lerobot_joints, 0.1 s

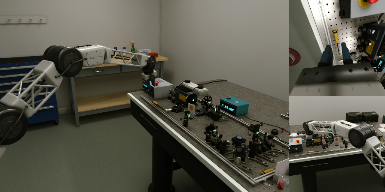R joints -73 49 0 55 0 60 -65, 374 1160 148, 8 27 -96, 65 71 26, 27. Camera 844 -253 618, -32 88 -35, 94 35 0
{"j1.pos": -73.0, "j2.pos": 49.1, "j3.pos": -0.2, "j4.pos": 54.9, "j5.pos": 0.1, "j6.pos": 59.8, "j7.pos": -65.4, "grip.pos": 29}

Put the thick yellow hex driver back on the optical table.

{"j1.pos": -73.0, "j2.pos": 40.8, "j3.pos": 2.9, "j4.pos": 64.5, "j5.pos": 0.4, "j6.pos": 43.2, "j7.pos": -65.6, "grip.pos": 29}
